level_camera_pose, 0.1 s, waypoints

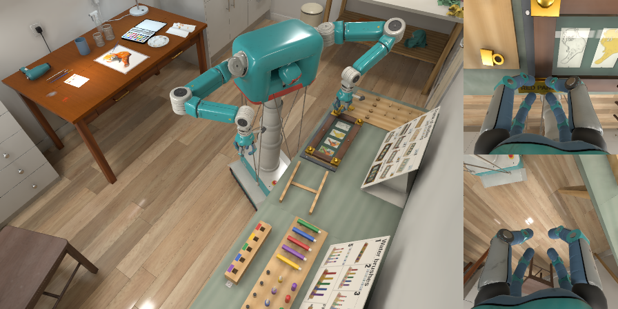R 15 1085 928, -1 100 0, -43 0 -90, 36, tips 0 -25 123, 25 0 123, 0 25 123, -25 0 123. L 548 1167 1289, 0 100 1, 18 1 -98, 26, tips 0 19 122, 21 0 122, 0 -20 122, -20 0 122. Base. Camera 1246, -3 77 64, 100 4 0
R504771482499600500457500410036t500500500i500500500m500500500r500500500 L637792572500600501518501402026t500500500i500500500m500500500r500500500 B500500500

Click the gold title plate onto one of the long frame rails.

Rr500500499 L619792557499600500517500402010t500495498i491500496m500509496r509500496
